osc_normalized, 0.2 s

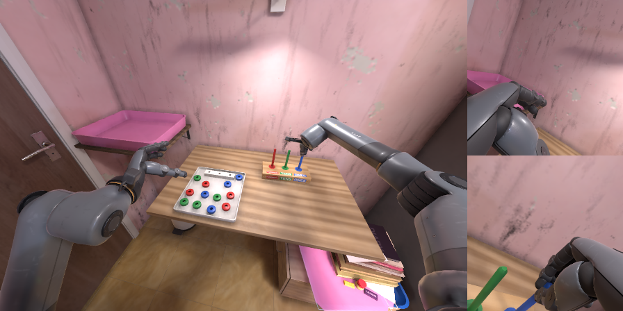R 743 -451 153, 18 -12 -98, 78 -58 22, 0, tips 17 40 123, 24 53 123, 6 57 125, -14 43 56. L 519 117 333, 61 -68 -42, -79 -52 -30, 96, tips 17 13 122, 29 -106 124, 6 -107 125, -18 -107 121. Camera 136 -11 603, 81 -11 -58, -13 -99 0

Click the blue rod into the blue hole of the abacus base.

[-0.001, 0.002, -0.057, 0.000, 0.000, 0.000, 1.00, 0.000, 0.000, 0.000, 0.000, 0.000, 0.000, 0.000, 0.000, 0.000, 0.000, 0.000, 0.000, 0.000, 0.000, 0.000, 0.000, 0.000, 0.000, -1.00, 0.000, 0.000, 0.000, 0.000, 0.000, 0.000, 0.000, 0.000, 0.000, 0.000, 0.000, 0.000]
